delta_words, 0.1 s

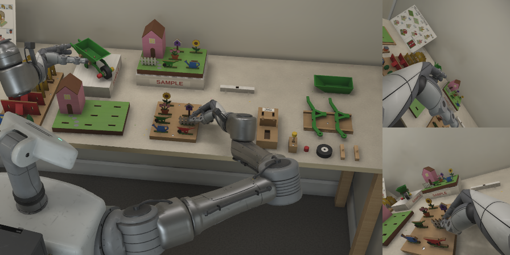R -6 1309 1420, -81 56 18, 18 -4 98, 0, tips 17 44 133, 18 57 135, 7 47 77, -11 44 68. L -341 983 1343, 83 21 51, 55 -30 -78, 104, tips 9 10 133, 25 -112 135, 6 -113 135, -11 -113 131. Base. Camera 1358, -1 69 72, 100 1 0

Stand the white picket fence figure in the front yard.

R up 5t505537480i508464477m500500497r500500498
